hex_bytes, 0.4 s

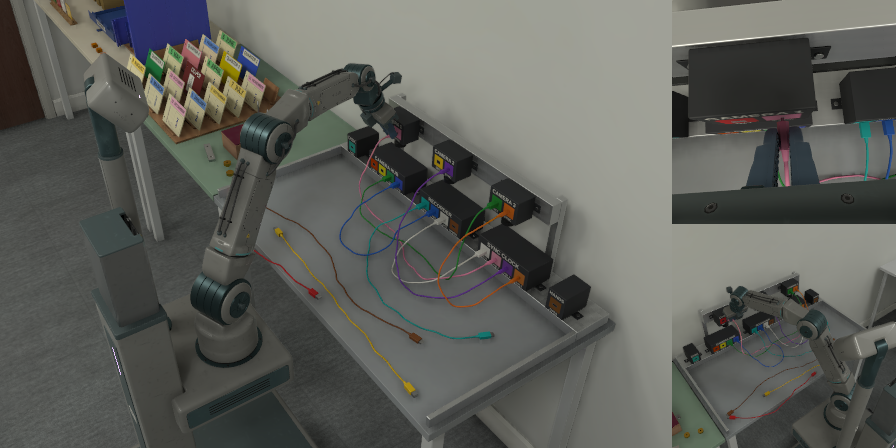R 129 1049 1751, 40 88 26, 54 0 -84, 9. Base. Camera 1279, -1 62 79, 100 2 0

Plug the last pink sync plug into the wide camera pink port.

868805854800800800FEC800800800
